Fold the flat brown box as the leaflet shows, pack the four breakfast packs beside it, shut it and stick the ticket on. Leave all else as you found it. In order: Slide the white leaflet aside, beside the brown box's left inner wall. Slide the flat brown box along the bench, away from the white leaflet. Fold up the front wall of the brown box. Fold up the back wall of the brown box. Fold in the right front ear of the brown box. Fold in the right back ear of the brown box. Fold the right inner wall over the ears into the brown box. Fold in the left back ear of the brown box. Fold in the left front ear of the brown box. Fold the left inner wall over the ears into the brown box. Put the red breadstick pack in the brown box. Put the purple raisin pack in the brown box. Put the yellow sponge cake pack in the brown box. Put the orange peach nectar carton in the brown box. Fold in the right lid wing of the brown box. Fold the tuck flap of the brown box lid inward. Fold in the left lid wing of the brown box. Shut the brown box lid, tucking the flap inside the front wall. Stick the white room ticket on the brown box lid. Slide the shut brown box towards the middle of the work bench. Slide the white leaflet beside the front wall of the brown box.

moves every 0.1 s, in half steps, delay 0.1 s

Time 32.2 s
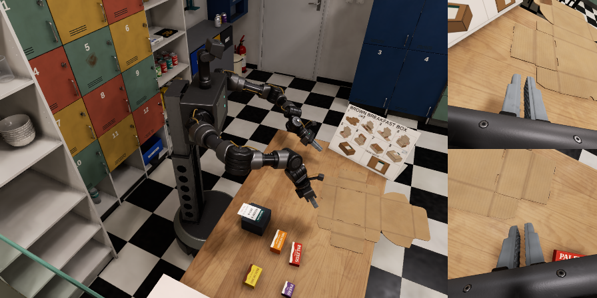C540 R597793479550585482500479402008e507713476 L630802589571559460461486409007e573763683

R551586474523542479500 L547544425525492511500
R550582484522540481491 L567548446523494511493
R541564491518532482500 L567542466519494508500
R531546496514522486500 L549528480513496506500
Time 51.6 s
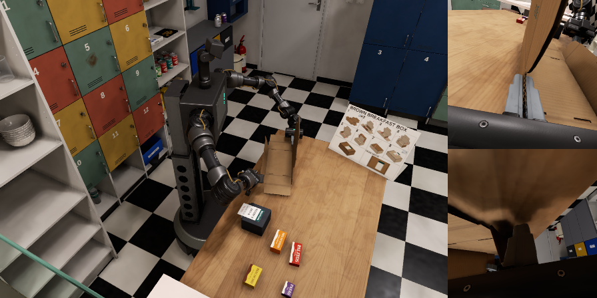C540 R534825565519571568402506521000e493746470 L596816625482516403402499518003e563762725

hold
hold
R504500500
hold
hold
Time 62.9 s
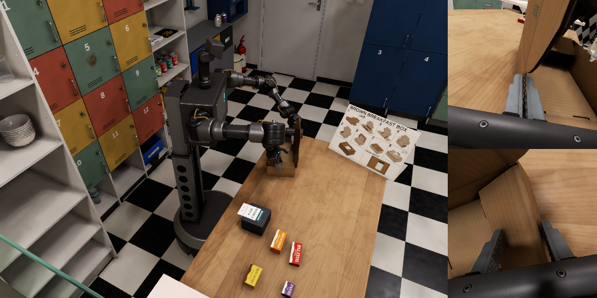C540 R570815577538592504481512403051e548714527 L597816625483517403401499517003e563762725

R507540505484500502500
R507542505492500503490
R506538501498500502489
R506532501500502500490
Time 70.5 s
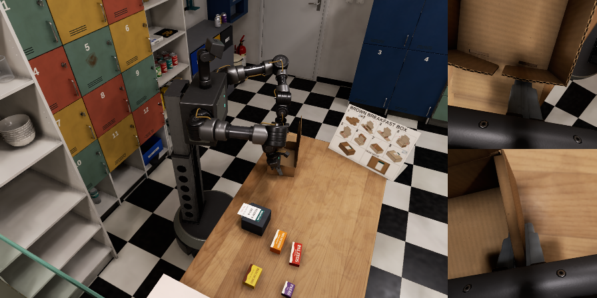C540 R571825573540591491481499402009e551724531 L575818633496598483402500519000e579717695

L457504440e505506440
L437508454e502508446
L466504484
L529498526
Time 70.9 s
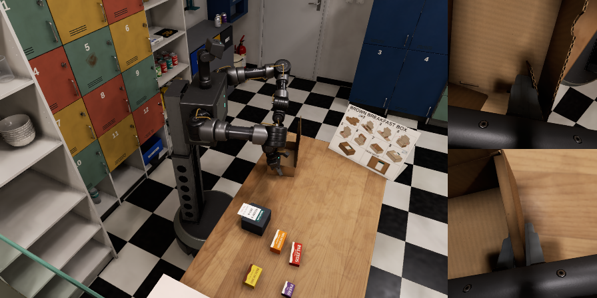C540 R571826573540591491481499402009e551724531 L566819622497598483402500519000e579718685

L566494570
L548498602500500504500
L524498604497484510500
L520494583492456517500
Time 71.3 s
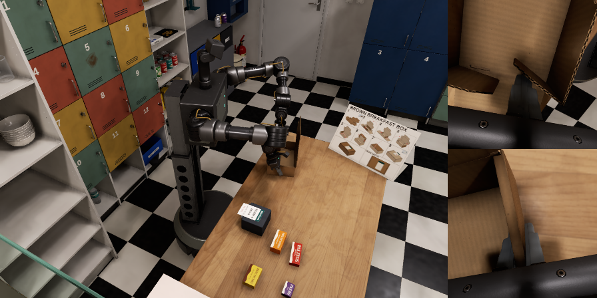C540 R571825573539591492481499402009e551724531 L574818633496598483402499519000e578717698

L527488562487434523500e471510607
L530488556487424527500e466512601
L530488554485424526500e460518598
L532488556485424526500e456518598
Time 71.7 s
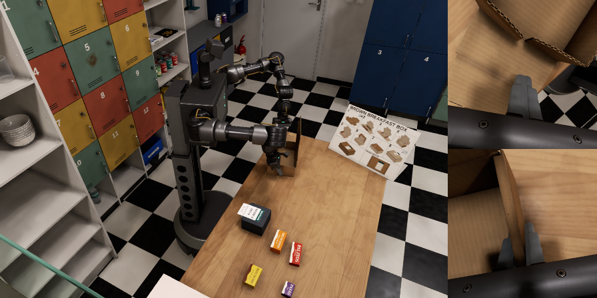C540 R571825573539591492481499402009e551724531 L579816648491596472403485480000e572719720

L532486556485424526500
L534486554485424526500
L534490556487424527500
L536486557485424524500
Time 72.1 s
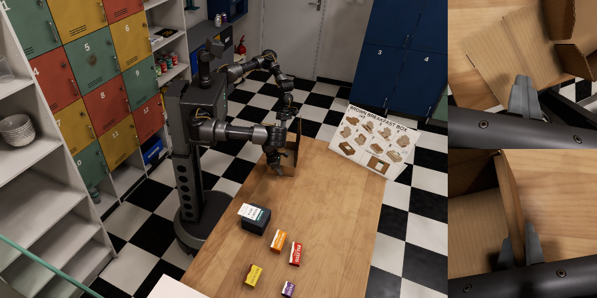C540 R571825573540591492481499402009e551724531 L586814662494589455437462432000e560725742

L532488552487430523500
L527490544490442519500
L519494526492462513500
L509498511495482507500
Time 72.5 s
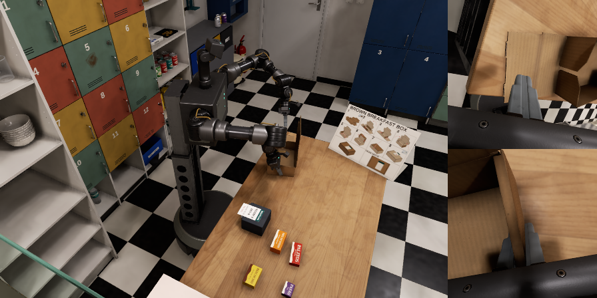C540 R571825573539591491481499402009e551724531 L592811672503585447479449417000e551727752

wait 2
L500500500
hold
R498504498504500502500 L502508504
R498504498510500501500 L503526510496500500500
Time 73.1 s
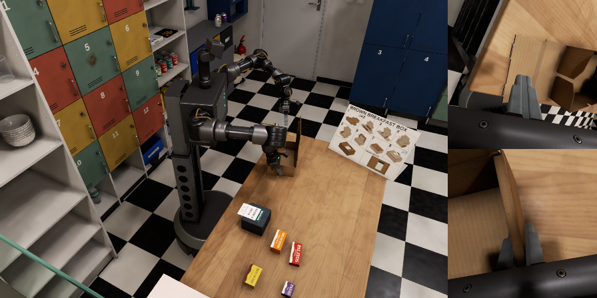C540 R571825573539591492481499402009e551724531 L592811673504584446484447417000e550728753

R498504498516500502500 L504540515492500501500
R498504498518500500500 L502546514492500503500
R498504498514500500500 L503546508494500501500e500522498
L500548500496500502500e505520493
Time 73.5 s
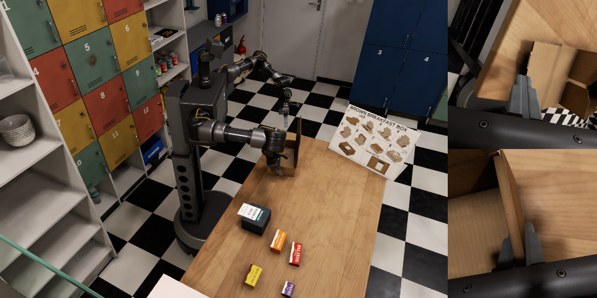C540 R571825573541591501482509402009e547726521 L593819675503581442484443419000e550733753

L497538488e512516487
R498502500502502504500 L495522473
L493508461
L491500455
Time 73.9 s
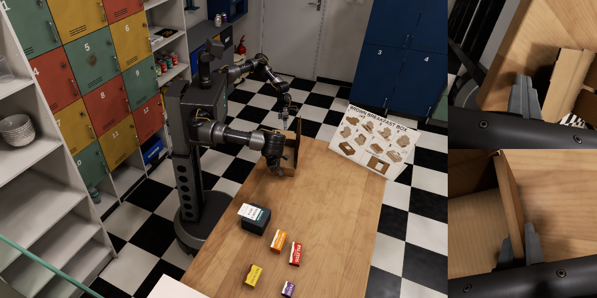C540 R571825573541591502482510402009e547726520 L592826672503580441485442420000e552736750

R498504500498500504500 L490494465500498498510
R498504500489500505500 L490486483501496494509
R498504502485500506500 L491470493503494490526
R499504508485502506500 L492446481508492485500
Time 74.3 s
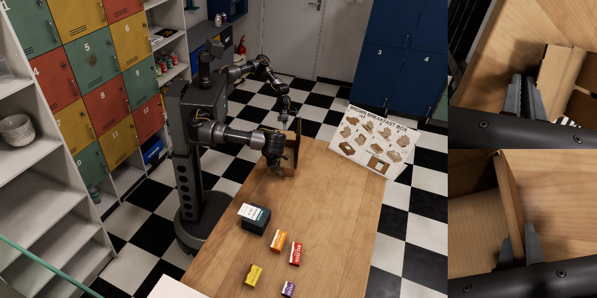C540 R571825572541591499482507402009e548725523 L591824667505581441485442420010e553736750

R500504504489502505500 L492432467510490481538
L492432453511490479500
L491444443512492481537e532468466
L491456437512492483500e545468447
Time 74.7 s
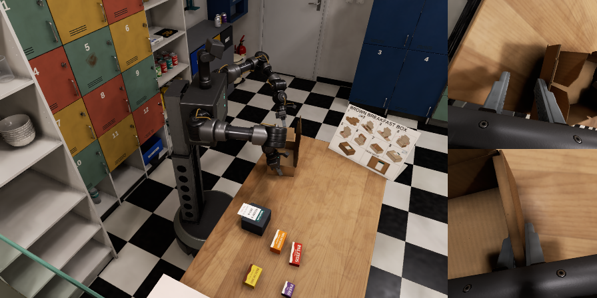C540 R571826573540591492482499402009e550725530 L589811660521583448484451415050e554729748

R502502502500502504500 L488470428512496485517e561472427
L485486422516498488500e570470400
L489492426519498490500
L490498434521498492500
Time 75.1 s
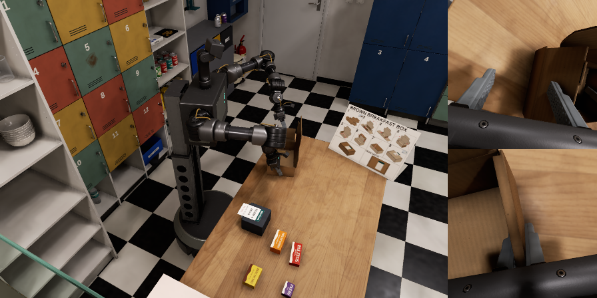C540 R571826573539592492482499402009e550724530 L587805648529585456483459410074e564724737

L490506444519500494500
L492514451516500498500
L494520453514500498500
L492526453514502498500
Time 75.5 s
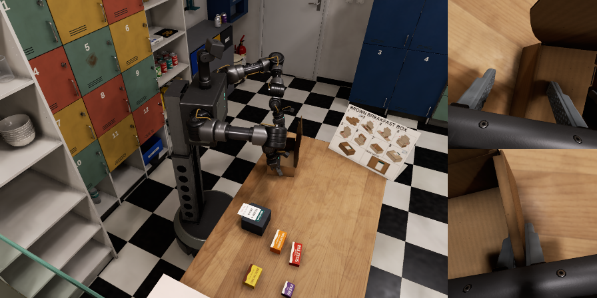C540 R571826573539592492482499402009e550724530 L585806636533589467482472406074e574719714

L493530457514502498492
L494532467514500498500
L497534477516500498482
L499536488516500498500
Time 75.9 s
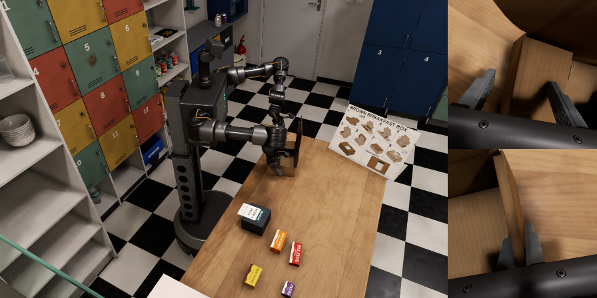C540 R571826573540591492482499402009e550724531 L584812627534591477482483403060e579720692

L501536494517500496494
L504536498517500496500e501510438
L506536501517500496494
L508536503514500498500
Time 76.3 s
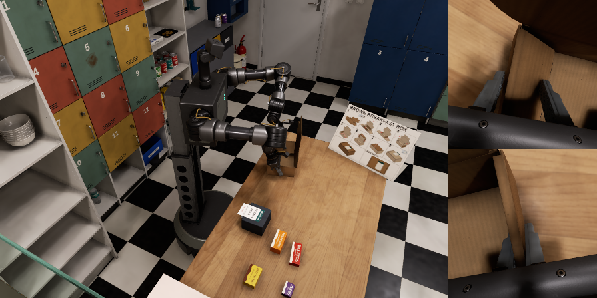C540 R571826573539592492482499402009e550724531 L584819626536592488481494402045e580722681

L505532505510500499491
L507526509
L507518509500500500484
L509510513
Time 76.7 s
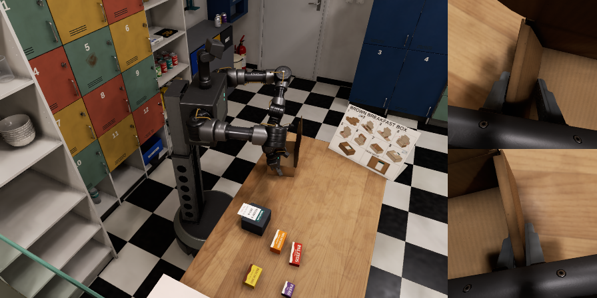C540 R571826573539592492481499402009e550724531 L585824627537593494481501402031e580725679

R500502502 L507504511500500500490
L505502513502500500490
L505504513504500498490
L503506512504500498490
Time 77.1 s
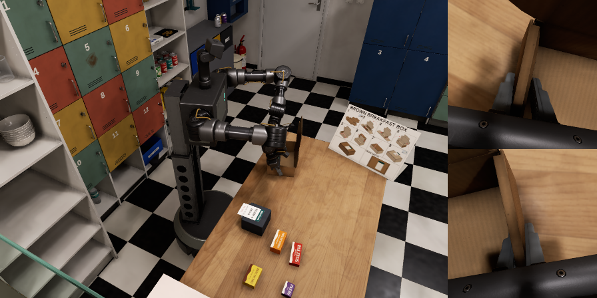C540 R571826573539592492481499402009e551724531 L586824629537593491481498402021e580725682

L501508510504500498491
L501508508504500500492
L501508506504500500494
L500508502502500500495
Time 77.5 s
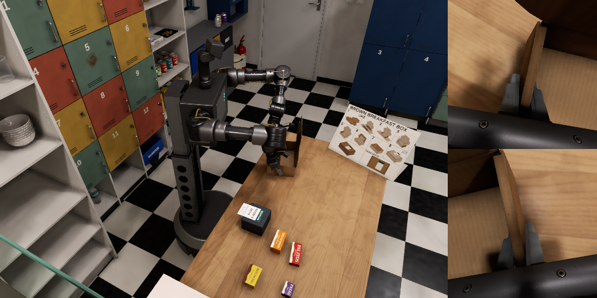C540 R571826573539592492481499402009e551724531 L586824630538592492481500402009e580725682

L500506502502500500495
hold
L500512502
L500518502498500496500
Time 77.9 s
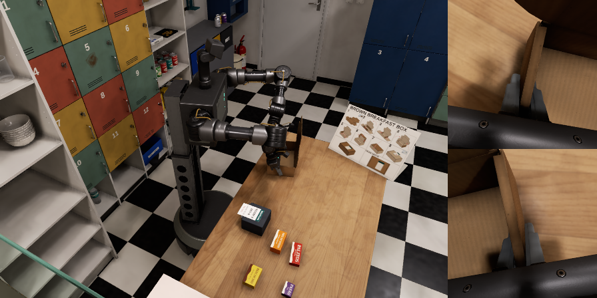C540 R571826573539592492481499402009e551724531 L586824630538592493481500402009e580725681

L500528502497500490500
L500540502496500481500
L498546502496500481500
hold
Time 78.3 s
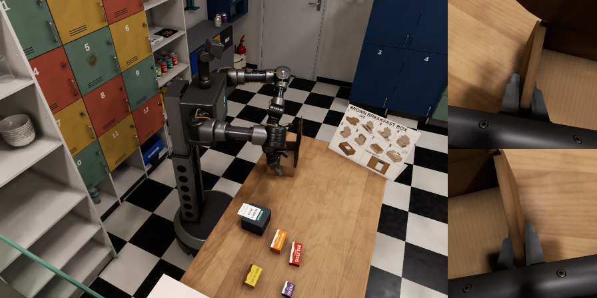C540 R571826573539592492481499402009e551725531 L586825630544589492481501402010e580727680

L496532503500498498500
L495518505501498508500
L496510503502498514500
L496508503
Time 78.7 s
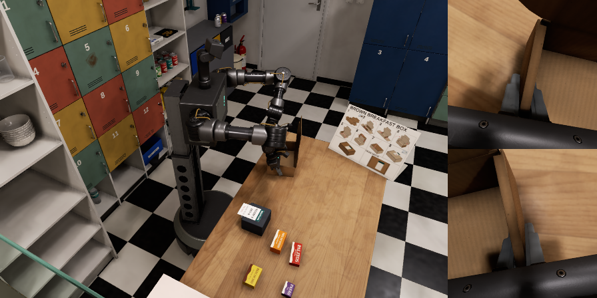C540 R571826573539592492481499402009e551724531 L586825630543590492481500402010e580727681

hold
hold
R500500500500500502515 L498504504501500506515
R500494500500500502521 L498498504501500506521
R498470502 L494474503
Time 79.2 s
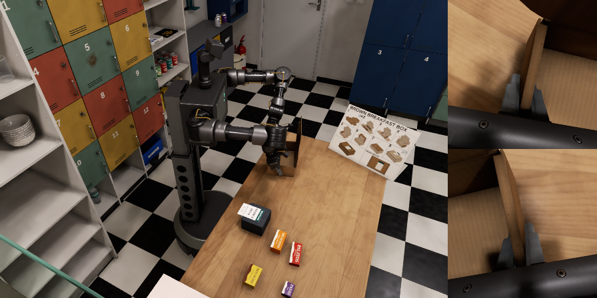C540 R571826573539592492481499402009e550724531 L586825630541591492481500402009e580727681

R494440501500500500512e498444504 L494442501502498504517e496444498
R494414501e492420501 L492412501e494420501
R495400495500502502505 L496400502498496502505e490414513
R492396467503518504500 L500422514482478512500
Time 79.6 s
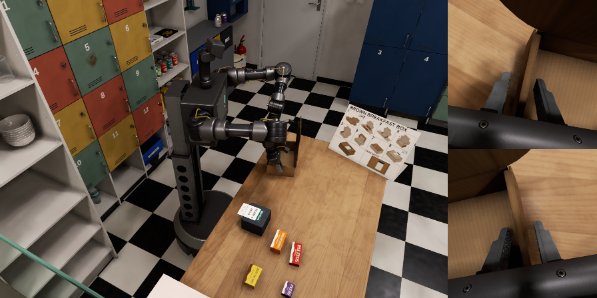C540 R570815573538592492481499402033e550714531 L585816631539592493481500402034e579718681

R490404432507536507504 L503452529465456524506
R488438398511546509500 L504474537458444533500
R487470376511548509504 L504476537458442535505
R487496359509550509500e433498389 L504476537461442538500
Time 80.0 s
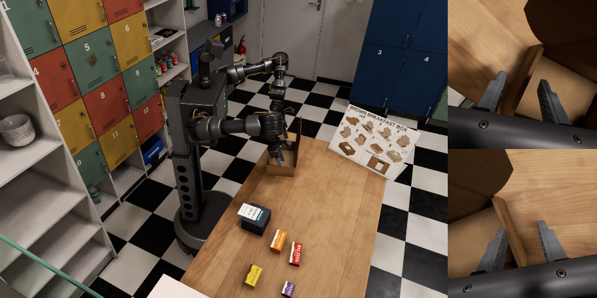C540 R568796558531594488458503409046e538699512 L585803636527594481514477404050e576712707

R489506354507550507505 L502476536465442540506
R495510358505548507500 L501482540467442542500
R499514359503550506504 L503486547469442545505
R502518361501550506500e445520439 L503490547470444549500e457522588
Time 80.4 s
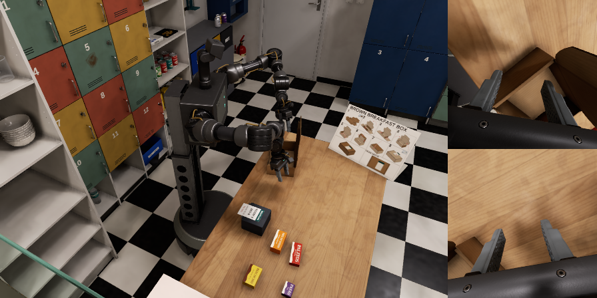C540 R567797529521596484429504430055e524702492 L585798644512593465559465427061e567717729

R502516363502550504504e452518450 L503490545474446551506
R503512359500550504500e457514459 L503490545477446554500
R501510357500550504505 L503492543481448554503
R502508361498548504500 L502494536485458544500
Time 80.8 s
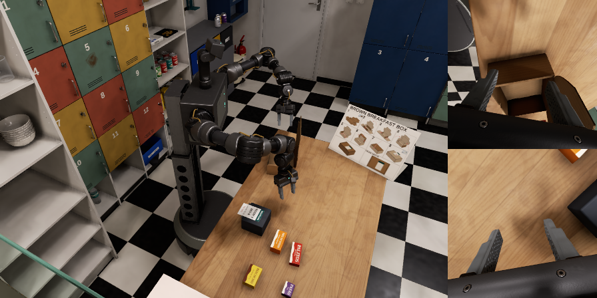C540 R568800500511597479409502459064e515706483 L586796654496586450591482462070e559721743

R502508361496548502504 L501496526490470533500
R502512361494548501500 L500498514496484520500
R503518359494550501504e510526501
R503524357492550501500e527528513
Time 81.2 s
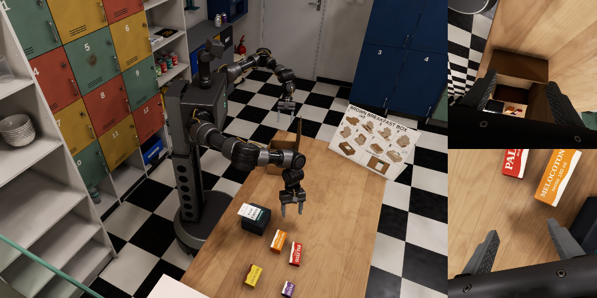C540 R569801476503597476401500488068e513709480 L586795658489581443598500481070e556723746

R504528364490548501500
R503526390490538499500
R505522422492526499500
R503512456494516499500
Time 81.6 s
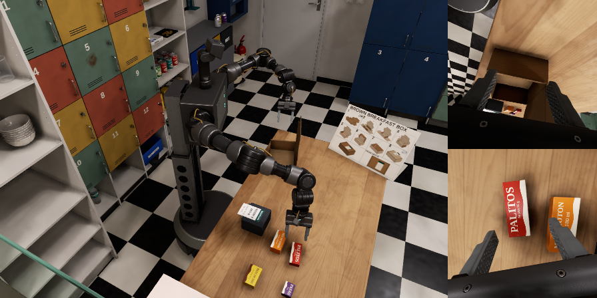C540 R569807446493596472403500523072e521719485 L586795658488581443598501481070e556723746

R504504486498506500503
hold
hold
hold
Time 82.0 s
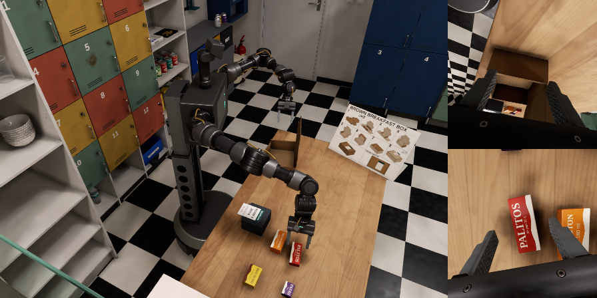C540 R569808443491595471404500528075e523721486 L586795658489581443598500481070e556723746

hold
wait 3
R498500500
hold
hold
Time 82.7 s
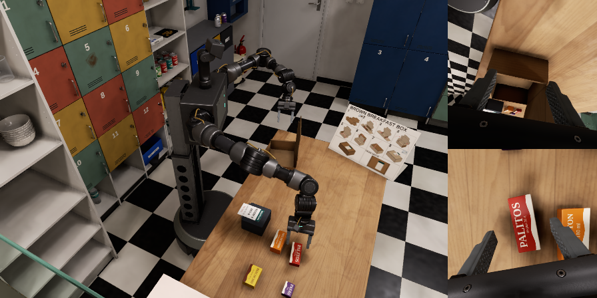C540 R569808443491595471404500528075e523721486 L586795658488581443598500481070e556723746

hold
R498530502500502500497
R498560504
R500578502500502500497e511564507
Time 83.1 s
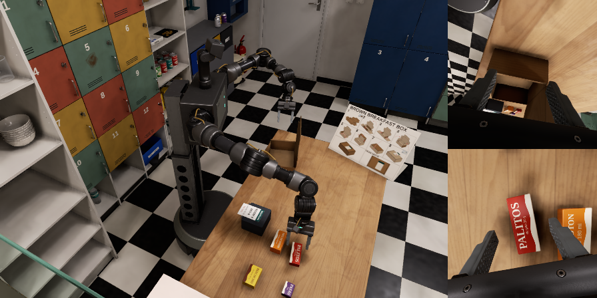C540 R569812443491595471404500528072e523722486 L586795658489581443598500481070e556723746

R502574500e511566509
R498560500500502500497e509554511
R498540500
R500516500498500500497
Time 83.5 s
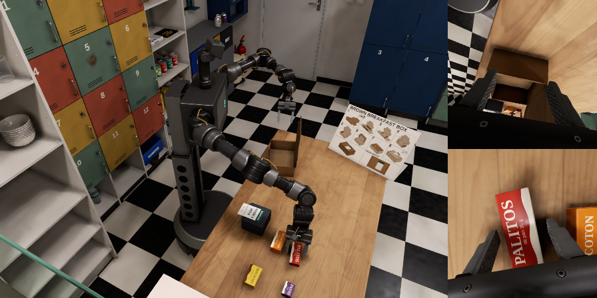C540 R569827443491595471405500530067e526736489 L586795658488581443598500481070e556723746

hold
R500500500500500500497
R500500500
R500500500500500500497
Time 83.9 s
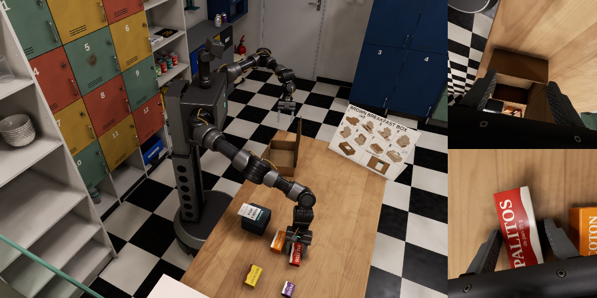C540 R569827443491595471404500530061e526736489 L586795658489581443598500481070e556723746

hold
R500498500500500500497
hold
R500500500500500500497
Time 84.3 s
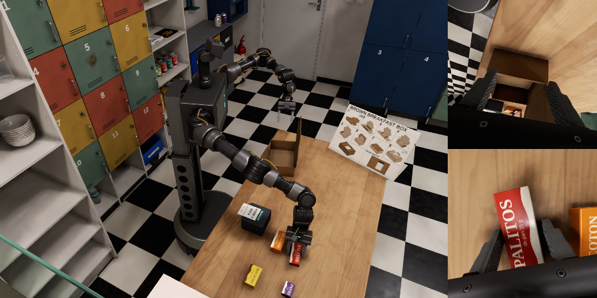C540 R569827443491595471404500529055e526736490 L586795658488581443598500481070e556723746

hold
R500500500500500500497
hold
R498500500500500500497
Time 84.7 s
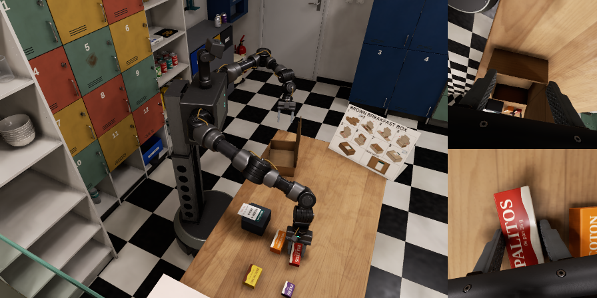C540 R569827443491595471404500529049e526736490 L586795658488581443598500481070e556723746

hold
R500500500500500500497
hold
hold
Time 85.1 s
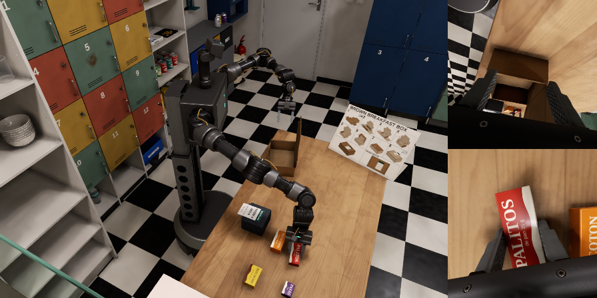C540 R569827443491595471404500529044e526736489 L586795658489581443598500481070e556723746

R500496500
R500482500500500500497
R500460500500498498500
R500418502504486498500
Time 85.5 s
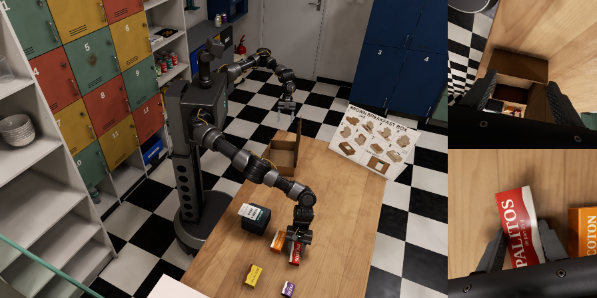C540 R570824443491595471404500529044e525733488 L586795658488581443598500481070e556723746

R499384512506474501500
R499382546508466503500
R496408586506466503500
R494446620506464501500
